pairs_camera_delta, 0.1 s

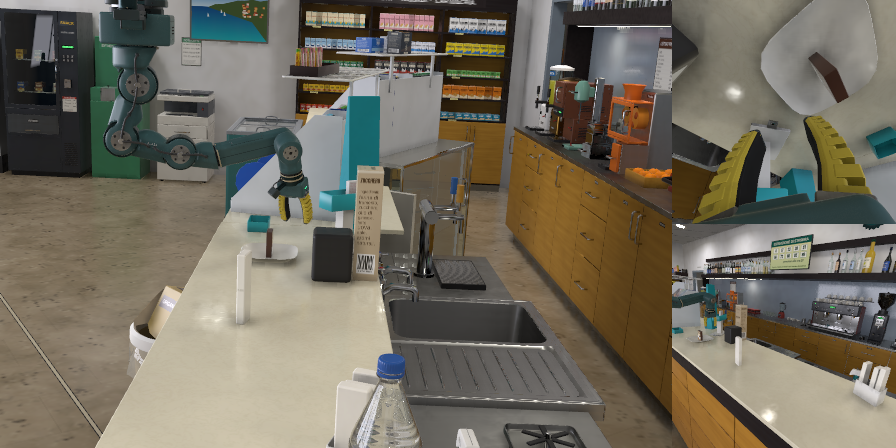R -115 -15 2373, 8 84 53, -93 -13 34, 50. Base. Camera 679, 5 -97 -24

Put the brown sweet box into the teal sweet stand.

position x=+0 y=+0 z=+0 rotation rx=+0.1 ry=+0.0 rz=+0.0 grip=-1 | base forward=+43 left=-5 turn_left=+6.0
